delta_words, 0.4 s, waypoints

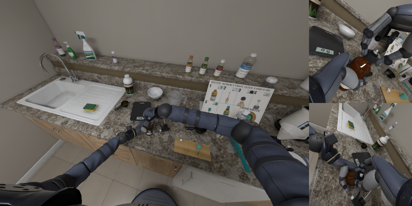R -36 556 389, -3 100 4, -67 -5 74, 26, tips 13 25 124, 24 65 125, 7 66 125, -10 43 55, -22 41 50. L -6 639 393, 95 31 -3, -3 0 -100, 17, tips 15 -22 123, 22 -57 124, 5 -52 124, -12 -63 120, -27 -74 109. Base. Head 8 45. Camera 1616, 0 71 71, 100 0 0

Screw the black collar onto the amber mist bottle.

R left 2 down 2 away 2 cw 46 close 15t504520494i499492498m499489496r500499500l500500501 L away 1 tipaway 0 close 15t502474494i499516494m500506497r500504499l501503500 B500500500 E500500
